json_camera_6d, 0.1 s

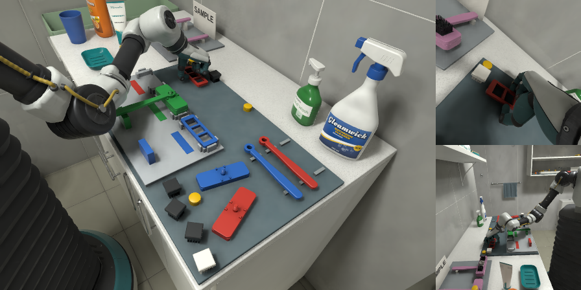R -76 -214 869, -4 70 71, 83 -37 41, 21, tips 17 22 106, 17 71 107, 6 44 64, -10 41 57, -21 41 52. Base. Camera 485, 4 -70 -71
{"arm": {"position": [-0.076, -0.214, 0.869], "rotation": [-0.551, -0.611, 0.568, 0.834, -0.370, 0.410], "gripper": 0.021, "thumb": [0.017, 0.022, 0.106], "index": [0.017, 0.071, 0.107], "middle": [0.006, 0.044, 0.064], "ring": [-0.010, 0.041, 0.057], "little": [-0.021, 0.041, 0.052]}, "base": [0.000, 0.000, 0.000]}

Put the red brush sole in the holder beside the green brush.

{"arm": {"position": [-0.091, -0.226, 0.848], "rotation": [-0.551, -0.611, 0.568, 0.834, -0.371, 0.410], "gripper": 0.006, "thumb": [0.017, 0.029, 0.104], "index": [0.018, 0.064, 0.105], "middle": [0.006, 0.045, 0.063], "ring": [-0.010, 0.042, 0.057], "little": [-0.021, 0.041, 0.051]}, "base": [0.000, 0.000, 0.000]}
